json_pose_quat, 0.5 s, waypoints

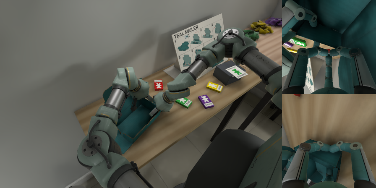R 516 -134 16, 44 4 -90, -82 44 -38, 9, tips 0 -5 131, 7 5 126, -19 14 132. L 573 -132 74, 4 -50 -86, 56 73 -40, 4, tips 0 10 133, 9 -5 133, -8 -6 132. Base. Camera 200 252 675, 49 -46 -74, -71 -70 -4
{"right": {"position": [0.516, -0.134, 0.016], "rotation": [0.201, -0.521, 0.823, -0.103], "gripper": 0.009, "thumb": [0.000, -0.005, 0.131], "index": [0.007, 0.005, 0.126], "middle": [-0.019, 0.014, 0.132]}, "left": {"position": [0.573, -0.132, 0.074], "rotation": [0.094, 0.277, 0.924, -0.245], "gripper": 0.004, "thumb": [0.000, 0.010, 0.133], "index": [0.009, -0.005, 0.133], "middle": [-0.008, -0.006, 0.132]}, "base": [0.000, 0.000, 0.000]}

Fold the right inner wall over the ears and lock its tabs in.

{"right": {"position": [0.515, -0.134, 0.015], "rotation": [0.200, -0.523, 0.822, -0.104], "gripper": 0.000, "thumb": [0.000, 0.013, 0.115], "index": [-0.007, -0.004, 0.113], "middle": [0.006, -0.004, 0.109]}, "left": {"position": [0.563, -0.106, 0.076], "rotation": [0.106, 0.233, 0.937, -0.239], "thumb": [0.000, 0.011, 0.133], "middle": [-0.008, -0.006, 0.133]}}
